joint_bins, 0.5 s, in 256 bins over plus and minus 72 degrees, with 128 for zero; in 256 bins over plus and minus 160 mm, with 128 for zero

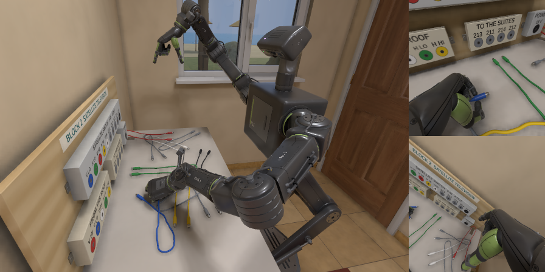R joints 144 53 -95 93 -79 98 -140, 431 -273 457, 0 0 -100, 100 0 0, 72, tips 15 -12 123, 15 105 124, 6 44 75, -10 40 66, -21 39 60. L joints 82 39 -108 105 34 -35 104, 503 37 -3, -4 -50 -87, -100 8 0, 5, tips 18 -32 106, 18 -61 108, 7 -43 74, -10 -40 66, -21 -39 60. Torso joints 374. Base. Camera 478 693 574, -20 -87 -45, -98 21 3

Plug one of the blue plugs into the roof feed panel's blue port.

128 128 128 128 128 128 128 191 128 128 128 128 128 128 128 128 128 128 128 128 128 128 128 128 128 128 128 128 128 128 0 129 122 125 130 137 124 128 128 127 128 127 126 128 127 126 128 128 128 128
